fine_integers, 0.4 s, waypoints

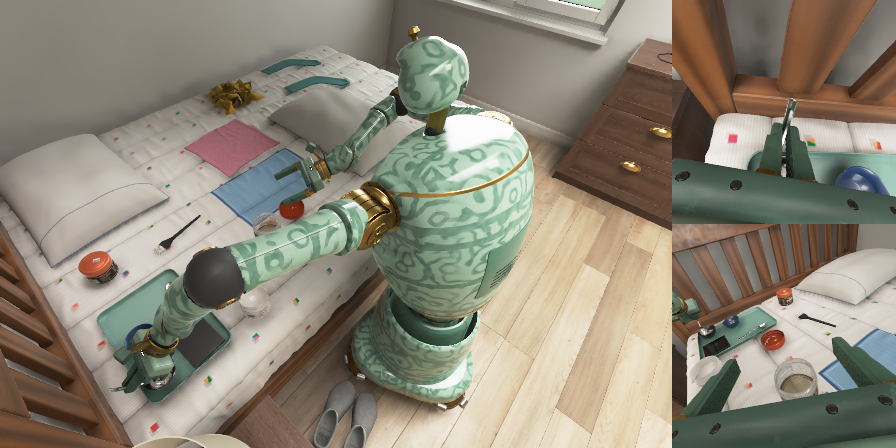R 502 213 211, 35 88 -32, 93 -37 0, 110. L 295 793 102, 2 75 -66, 100 -4 -1, 7. Base. Camera -158 587 923, 48 -44 -76, -65 -76 2
50224,21300,21121,-17619,-11857,-12671,10982,29453,79304,10240,-17502,-16818,-7890,666,0,0,0

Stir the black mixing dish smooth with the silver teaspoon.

50226,21295,21126,-17618,-11857,-12675,10982,32186,79188,10881,-16579,-15969,-8907,11,-2,-3,1
